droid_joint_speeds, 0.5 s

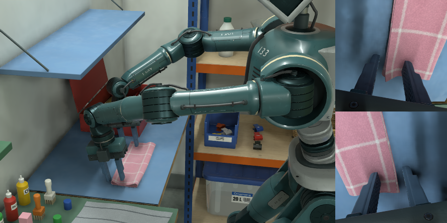R joints 85 11 -115 53 -71 74 -52, 541 -104 17, -17 0 -98, 98 1 -17, 34. L joints 86 12 -117 55 -69 75 -52, 531 113 19, -21 0 -98, -98 -1 21, 34. Torso joints 381. Base. Camera 151 1265 799, 17 -89 -42, -98 -19 0

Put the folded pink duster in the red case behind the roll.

[0.01, 0.02, 0.00, 0.05, -0.01, -0.01, 0.03, 0.83, 0.00, 0.01, 0.00, 0.02, -0.01, -0.01, 0.01, 0.83, 0.000, 0.000, 0.000, 0.000]
